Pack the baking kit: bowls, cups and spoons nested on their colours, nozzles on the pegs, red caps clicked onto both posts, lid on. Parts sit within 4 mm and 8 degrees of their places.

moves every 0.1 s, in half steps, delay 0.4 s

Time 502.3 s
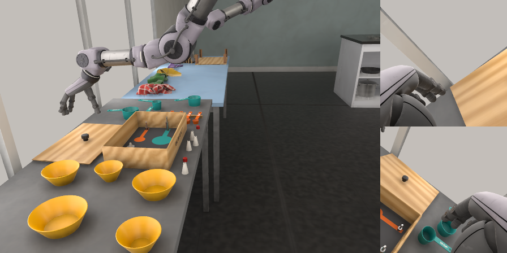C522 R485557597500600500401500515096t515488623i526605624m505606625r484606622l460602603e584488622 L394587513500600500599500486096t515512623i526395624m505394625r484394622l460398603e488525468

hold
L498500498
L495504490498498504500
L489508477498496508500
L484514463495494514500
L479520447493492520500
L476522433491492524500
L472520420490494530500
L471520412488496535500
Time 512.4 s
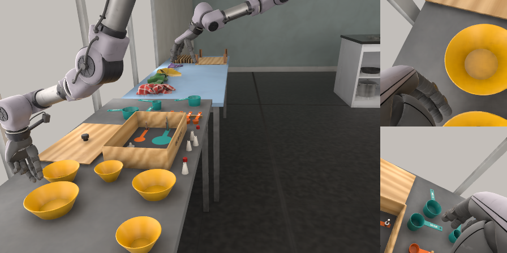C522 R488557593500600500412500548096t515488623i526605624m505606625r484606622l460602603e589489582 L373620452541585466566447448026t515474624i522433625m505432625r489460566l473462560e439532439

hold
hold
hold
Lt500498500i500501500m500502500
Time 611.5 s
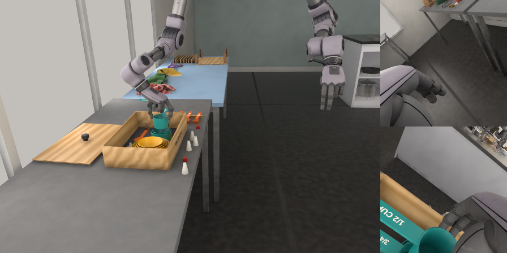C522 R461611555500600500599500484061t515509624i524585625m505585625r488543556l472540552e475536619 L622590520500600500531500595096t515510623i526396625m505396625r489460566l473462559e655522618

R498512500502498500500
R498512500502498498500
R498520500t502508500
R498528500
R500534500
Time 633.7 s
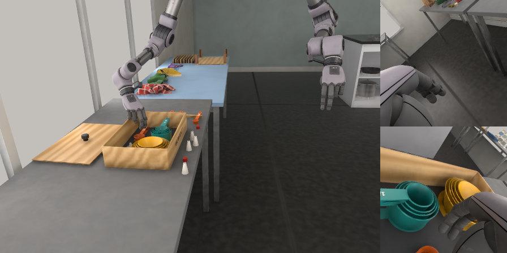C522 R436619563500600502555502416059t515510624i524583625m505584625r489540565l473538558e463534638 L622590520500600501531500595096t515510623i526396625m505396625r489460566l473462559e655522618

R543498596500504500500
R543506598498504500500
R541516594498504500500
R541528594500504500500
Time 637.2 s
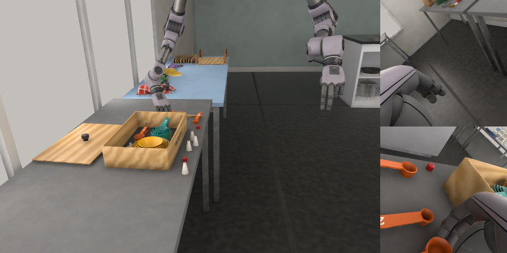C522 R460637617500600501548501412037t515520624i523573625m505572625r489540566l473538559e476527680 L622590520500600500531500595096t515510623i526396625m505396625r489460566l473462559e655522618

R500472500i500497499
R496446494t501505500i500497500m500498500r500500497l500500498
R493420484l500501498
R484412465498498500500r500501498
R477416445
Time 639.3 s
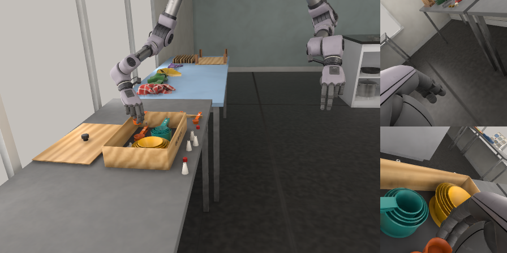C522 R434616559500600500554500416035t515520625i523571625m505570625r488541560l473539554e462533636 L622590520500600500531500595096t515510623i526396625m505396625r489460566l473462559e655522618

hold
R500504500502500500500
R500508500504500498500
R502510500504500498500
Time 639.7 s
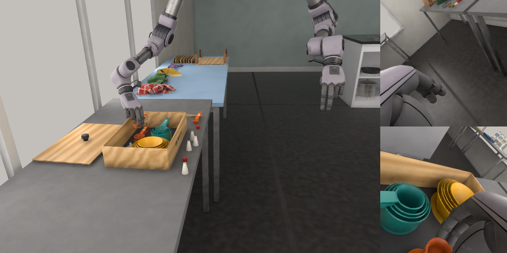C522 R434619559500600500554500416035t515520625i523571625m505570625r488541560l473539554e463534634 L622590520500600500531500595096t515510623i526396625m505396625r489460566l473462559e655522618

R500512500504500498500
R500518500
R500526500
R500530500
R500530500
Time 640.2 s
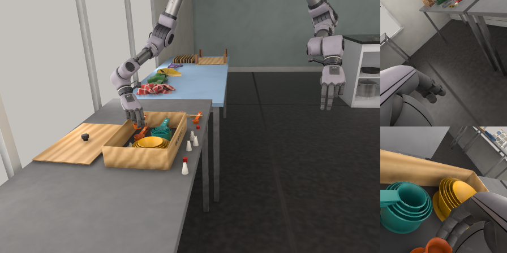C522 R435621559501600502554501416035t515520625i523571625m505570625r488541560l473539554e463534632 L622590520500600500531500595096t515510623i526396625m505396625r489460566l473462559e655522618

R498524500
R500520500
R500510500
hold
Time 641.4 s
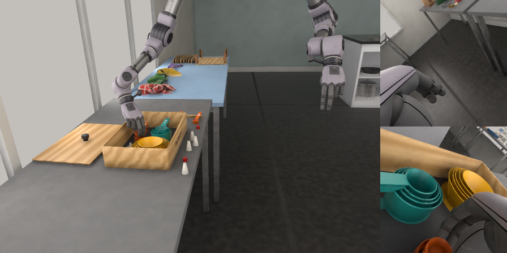C522 R434630559501600503554502416035t515521624i523572626m505570626r488541560l473539554e462532622 L622590520500600500531500595096t515510623i526396625m505396625r489460566l473462559e655522618

R504500498
R504500498
R504500498
R504500500
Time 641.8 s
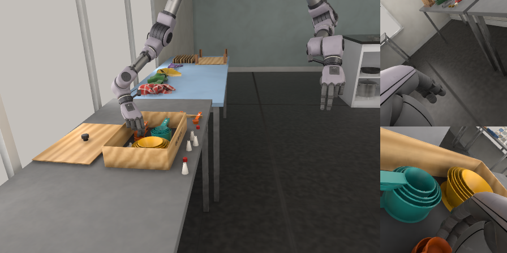C522 R434630559501600503554502416035t515520624i523572626m505570626r488541560l473539554e462531621 L622590520500600500531500595096t515510623i526396625m505396625r489460566l473462559e655522618

R504500502
R502500504
R500500506
R496498504
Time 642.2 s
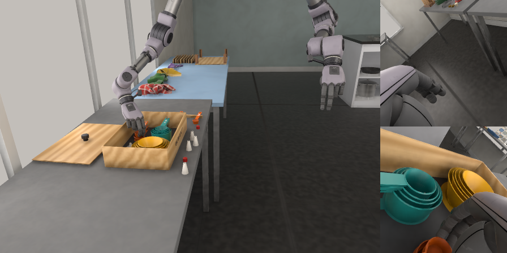C522 R435630559501600503554502416035t515520624i523572626m505570626r488541560l473539554e462532621 L622590520500600500531500595096t515510623i526396625m505396625r489460566l473462559e655522618

R496500504
R496500504t501504500l500500501
R496500502
hold
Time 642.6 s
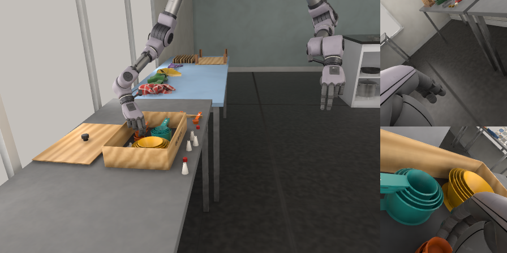C522 R435630559501600503554502416035t515521624i523572626m505570626r488541560l473539554e463532622 L622590520500600500531500595096t515510623i526396625m505396625r489460566l473462559e655522618

R498502500
R500504498
R504504498
hold
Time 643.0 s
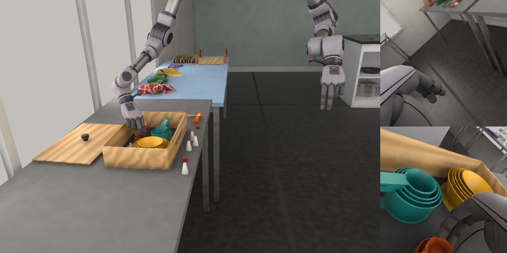C522 R434630559501600503554502416035t515521625i523572626m505570626r488541560l473539555e462532622 L622590520500600500531500595096t515510623i526396625m505396625r489460566l473462559e655522618

hold
hold
R500486500
R500472500
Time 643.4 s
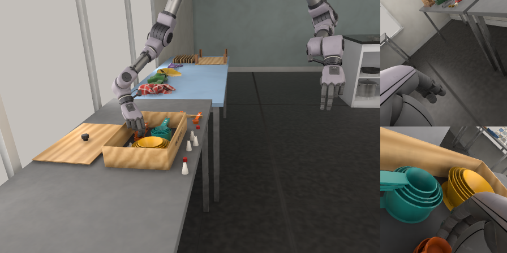C522 R435631559501600503554502416035t516521625i523572626m505570626r488541560l473539555e462532621 L622590520500600500531500595096t515510623i526396625m505396625r489460566l473462559e655522618

R500468500
R500472500
R500484500
R500494500
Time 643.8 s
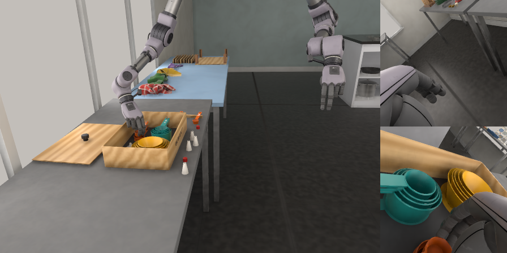C522 R435629559501600503554502416035t516520625i523572626m505570626r488541560l473539555e462532623 L622590520500600500531500595096t515510623i526396625m505396625r489460566l473462559e655522618

hold
hold
R498504498500498498500
R498510498500498496500
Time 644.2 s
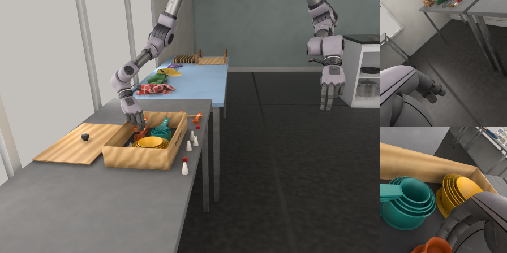C522 R434624559501600503554502416035t516520625i523572626m505570626r488541560l473539555e463533629 L622590520500600500531500595096t515510623i526396625m505396625r489460566l473462559e655522618

R498518498
R500524500
R500524498
R500518498
R500510498
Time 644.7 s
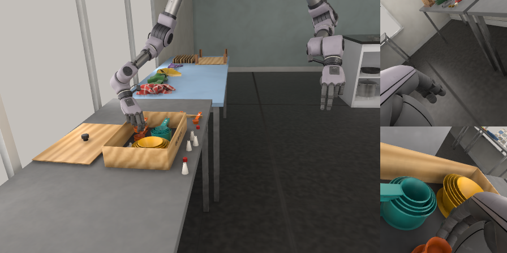C522 R434625559503600503555501416035t516520625i523572626m505570626r488541560l473539555e462532626 L622590520500600500531500595096t515510623i526396625m505396625r489460566l473462559e655522618

hold
R500500500t499505499m500498499
hold
Rt499503499
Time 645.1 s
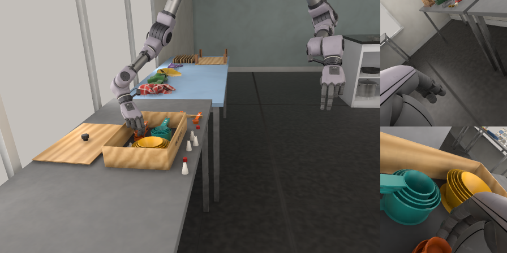C522 R434630559503600503555501416035t516520625i523572626m505570626r488541560l473539555e461531620 L622590520500600500531500595096t515510623i526396625m505396625r489460566l473462559e655522618

R500506500t500501500i500499500m500499500
R500510500t501500500i500501500m500500501
R500508500t501499500m500501500
R498506500i500501500m500501500
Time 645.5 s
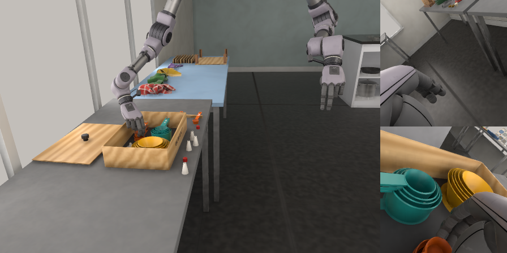C522 R434630559503600503555501416035t515520625i523572626m505570625r488541560l473539555e461531619 L622590520500600500531500595096t515510623i526396625m505396625r489460566l473462559e655522618

Rt500499500i500501500m500502500
R500498500t500497500i500503500m500504500
R502484502t500494500i501506500m500509500r500500502l500500501
R502466504i501506500r500499504l500499503
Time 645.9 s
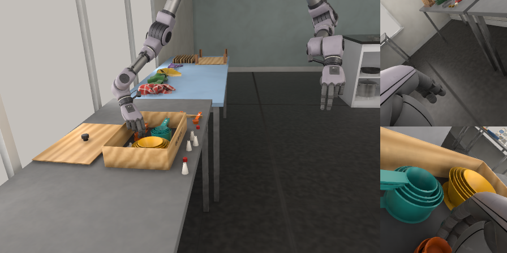C522 R434632559503600503555501416037t516519625i523573626m505570626r488541560l473539555e461530617 L622590520500600500531500595096t515510623i526396625m505396625r489460566l473462559e655522618

R513442511500496500500t499498500r500499504l500499503
R527424520500492500500r500499503l500499503
R546428537500486500500r500500502
R563436548500478500500
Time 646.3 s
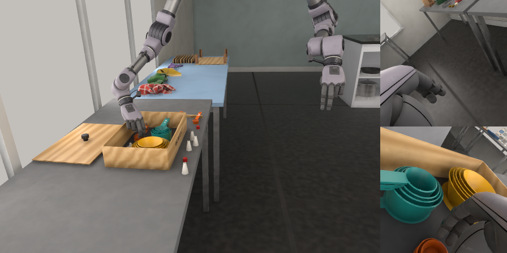C522 R434631559503600503555501416044t516516625i523576626m505575626r489541561l473539555e461531619 L622590520500600500531500595096t515510623i526396625m505396625r489460566l473462559e655522618

R577456558498474500500l500500501
R583472563498472498500
R586486567500470498500
R587494563500470500500
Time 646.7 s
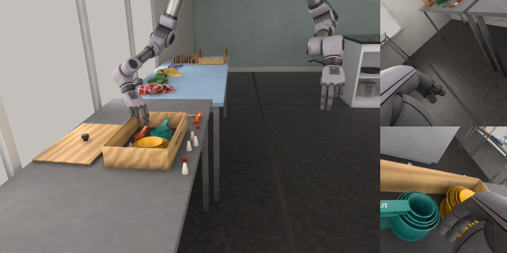C522 R440616563502600503560502420050t515514625i523580626m505580626r489540565l473537559e464534639 L622590520500600501531500595096t515510623i526396625m505396625r489460566l473462559e655522618

R589498565498472500500
R588500567498472498500
R588506567500470498500
R587510565500470500500
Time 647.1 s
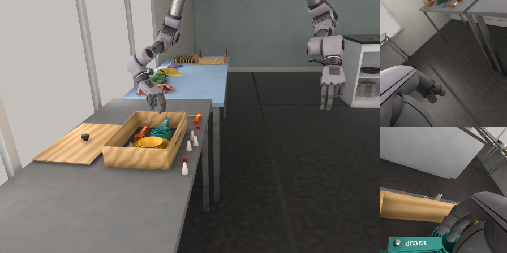C522 R458609577500600503575501434050t515514625i523580626m505580626r489540566l473537560e471535657 L622590520500600501531500595096t515510623i526396625m505396625r489460566l473462559e655522618

R585518565498472500500
R583528563498472498500
R573548554500474498500
R556564541500480500500
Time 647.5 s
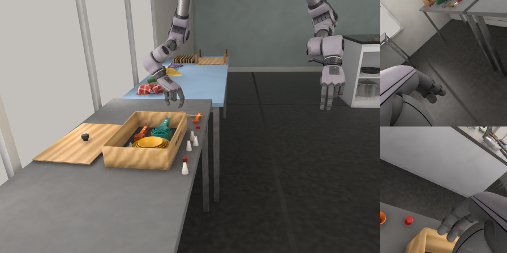C522 R477609591500600501588501452050t515514625i523580626m505580626r489540566l473537560e485535668 L622590520500600501531500595096t515510623i526396625m505396625r489460566l473462559e655522618

R537562528500488500500
R515546513
R502526502
hold
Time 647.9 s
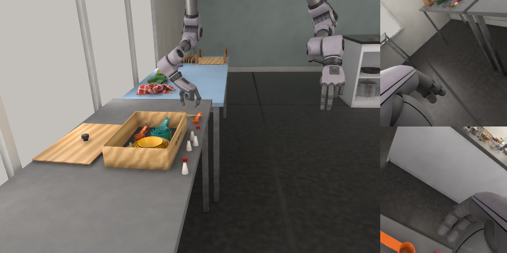C522 R495616604500600500596500472050t515514625i523580626m505580626r489540566l473537560e502534673 L623590520500600501531500595096t515510623i526396625m505396625r489460566l473462559e655522618

hold
R500510500t500501500i500499500m500498500
R500522500t500503499m500498499
R500536498t501512498i500494499m500494498r500500499l500500499
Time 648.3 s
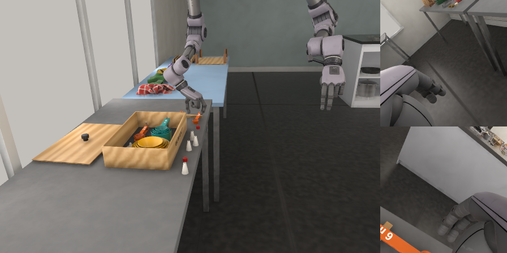C522 R500626608500600500597500477050t515514625i523580626m505580626r489540566l473537560e506535670 L622590520500600500531500595096t515510623i526396625m505396625r489460566l473462559e655522618

R498544498t500502500i500497500m500498500r500500501l500501500
R498540498t501508499i500495499m500495499r500500499l500500499
R500526500t500496501i500501500m500501501r500500501l500500501
R500512502
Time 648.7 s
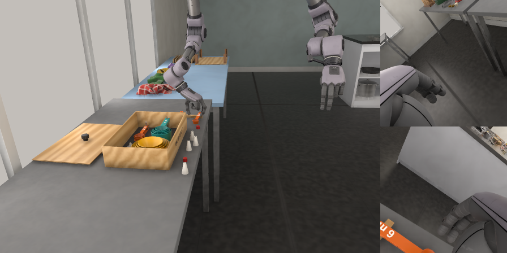C522 R500629608500600500597500477049t515515624i523579626m505579626r489540566l473537560e506535669 L622590520500600500531500595096t515510623i526396625m505396625r489460566l473462559e655522618

hold
hold
R500500500
Rt500502500i500499500m500498500
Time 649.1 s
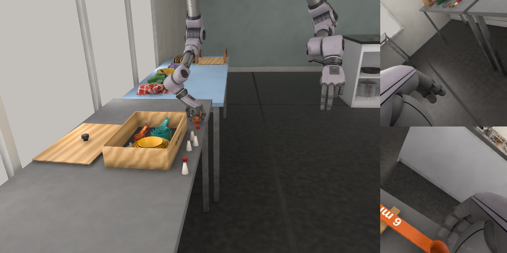C522 R499637608500600500597500477037t516522624i523574625m505574625r489540565l473538559e504537664 L622590520500600500531500595096t515510623i526396625m505396625r489460566l473462559e655522618

Rt500505500i500496500m500495500
Rm500495500
Rt500505500i500496500m500495500
Rt500504500i500496500m500495500
Rt500504500i500496500m500495500
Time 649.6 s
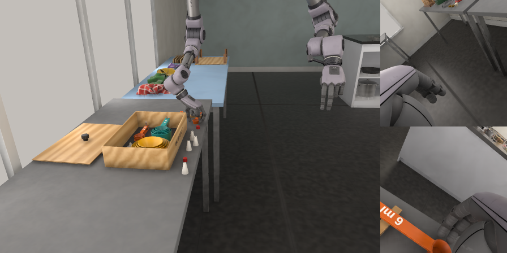C522 R499637608500600500597500477042t515519624i523576625m505575625r489540566l473538560e504537664 L622590520500600500531500595096t515510623i526396625m505396625r489460566l473462559e655522618

Rt500504500i500496500m500495500
Rt499500500i500496500m500499500
Ri500496500
Rt500503499i500501500m500498499
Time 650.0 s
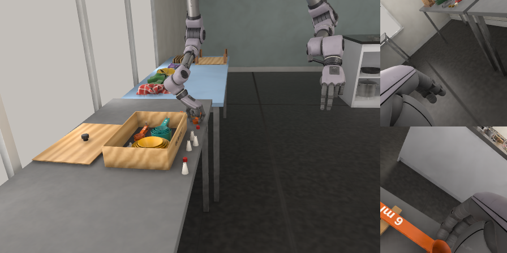C522 R499637608500600500597500477030t515524624i523571625m505569625r489540566l473538560e504537664 L622590520500600500531500595096t515510623i526396625m505396625r489460566l473462559e655522618

Rt501508499i500500499m500496499r500500498l500500498
Rt501507499r500500497
R500498500l500500497
R500484498i500498500r500500497
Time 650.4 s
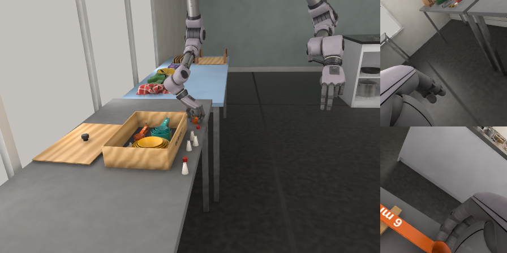C522 R500637608500600500597500477028t515524625i522567625m505568626r489540566l473538560e504537664 L622590520500600500531500595096t515510623i526396625m505396625r489460566l473462559e655522618

R498466498l500500498
R490438495r500501498l500501498
R481416489500502500500r500501498
R465414478500504500500l500501498
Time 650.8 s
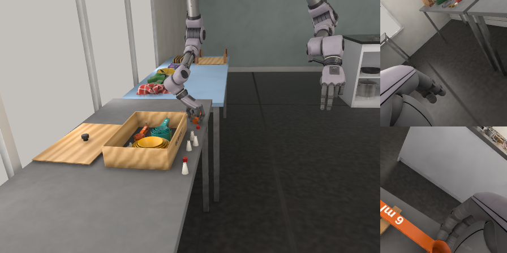C522 R499637608500600500597500477027t515526625i522569625m505567626r489540563l473538557e504537664 L622590520500600500531500595096t515510623i526396625m505396625r489460566l473462559e655522618

R450420467500506500500
R432434456500510500500
R423454448500510500500
R417470445500510500500
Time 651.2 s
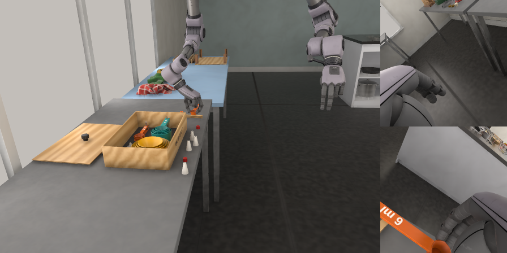C522 R496622606500600500597500476027t515526625i522568625m505567626r488541561l473539555e504535670 L622590520500600501531500595096t515510623i526396625m505396625r489460566l473462559e655522618

R421482448500510498500
R438492463500508498500
R459498474500506500500
R483500489
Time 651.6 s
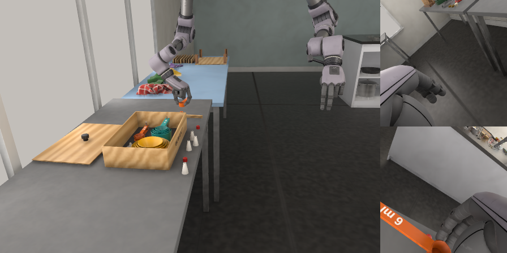C522 R481609596499600500595501469027t515526625i522568625m505567626r488541560l473539554e490535670 L622590520500600500531500595096t515510623i526396625m505396625r489460566l473462559e655522618

R496500498
hold
R500500500
B500499501
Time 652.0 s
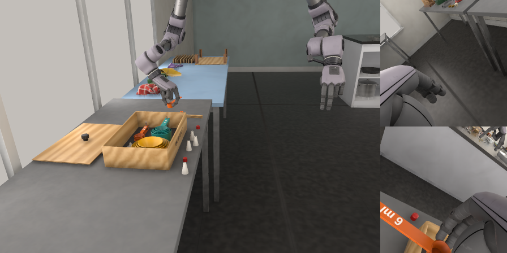C522 R469607588500600500593500464027t515526625i522568625m505567626r488541560l473539554e477535664 L622590520500600500531500595096t515510623i526396625m505396625r489460566l473462559e655522618

B496494509
B490483524
B484471541
B480461554
B478456562
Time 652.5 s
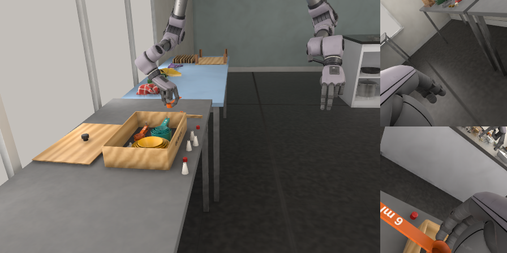C522 R469607588500600500593500464027t515526625i522568625m505567626r488541560l473539554e476535663 L623590521500600500531500595096t515510623i526396625m505396625r489460566l473462559e655522618

B477454564
B478456562
B481462553
B485471541
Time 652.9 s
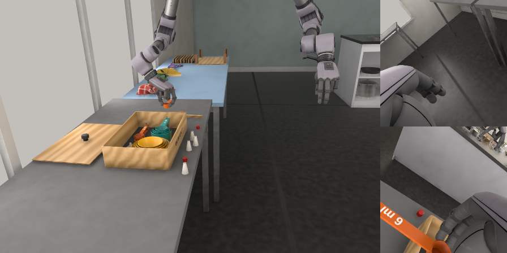C522 R465607588500600500597500478027t515526625i522568625m505567626r488541560l473539554e464535664 L626590542499600501518500598096t515510623i526396625m505396625r489460566l473462559e646522639

B490482526
hold
hold
R493504486500502500500 B500500500
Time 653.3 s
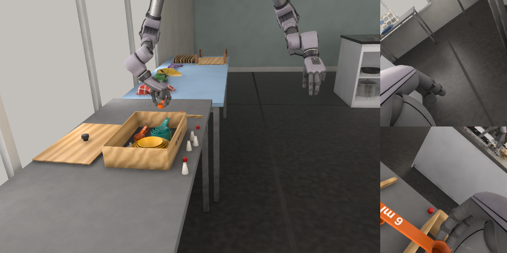C522 R458607587500600500600500495027t515526625i522568625m505567626r488541560l473539554e444535661 L625590570499600500500500600096t515510623i526396625m505396625r489460566l473462559e628522671

R475508473500504500500
R457514452500508500500
R448522431500510500500
R438524420500510500500
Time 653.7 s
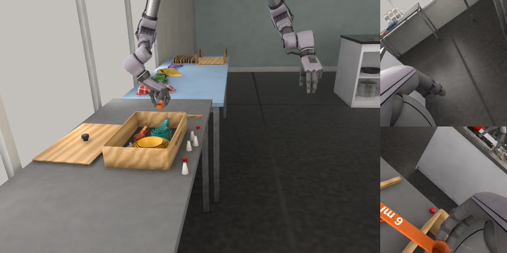C522 R458607586500600500600500498027t515526625i522568625m505567626r488541560l473539554e439535660 L625590575500600500497500600096t515510623i526396625m505396625r489460566l473462559e622522678

R434524420500512500500
R438522424500512502500
R449522435500510502500
R472522464
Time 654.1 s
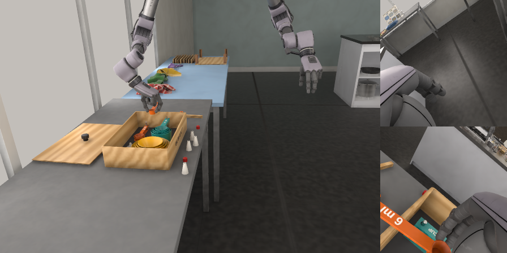C522 R447611575500600500600500492027t515526625i522568625m505567626r488541560l473539554e435535650 L625590575500600500497500600096t515510623i526396625m505396625r489460566l473462559e622522679

R491522489
R500516500
R500506500498500500500
hold
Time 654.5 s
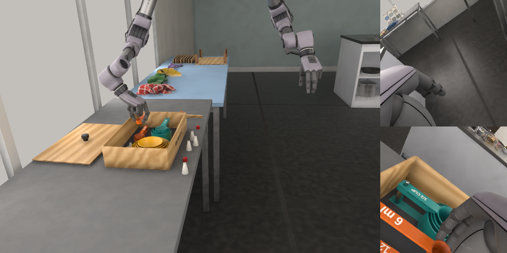C522 R435616560500600501599500484027t515526625i522568625m505567626r488541560l473539554e433533630 L625590575500600500497500600096t515510623i526396625m505396625r489460566l473462559e622522679

hold
R500504500502500500500
R498508502502498500500
R498510502502498500500
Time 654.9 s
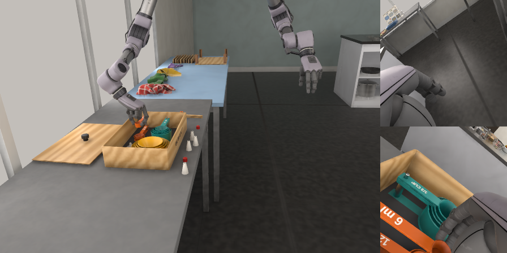C522 R435619559500600500599500484027t515526625i522568625m505567626r488541560l473539554e434532626 L625590575500600500497500600096t515510623i526396625m505396625r489460566l473462559e622522679

R498512504502498500500
R498520502
R498528500
R500530500
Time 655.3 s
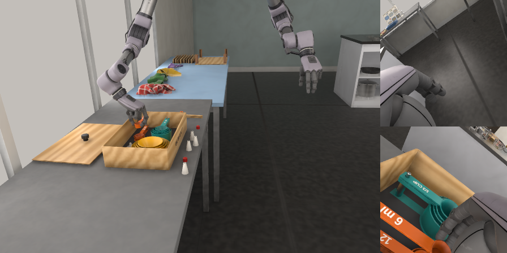C522 R434620559500600501599500485027t515526625i522568625m505567626r488541560l473539554e434532625 L625590575500600500497500600096t515510623i526396625m505396625r489460566l473462559e622522679

R500528498
R500526500
R500520500
R500510500
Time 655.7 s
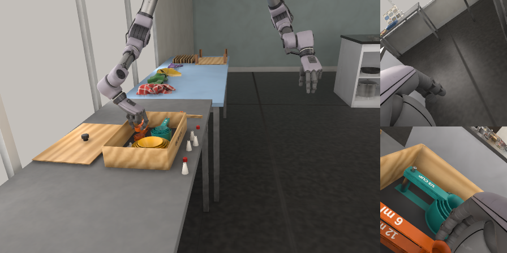C522 R434625560500600502599500486027t515526625i522568625m505567626r488541560l473539554e436532620 L625590575500600500497500600096t515510623i526396625m505396625r489460566l473462559e622522679

hold
hold
R500504500t501504499
R500506500t500501500i500499500m500499500
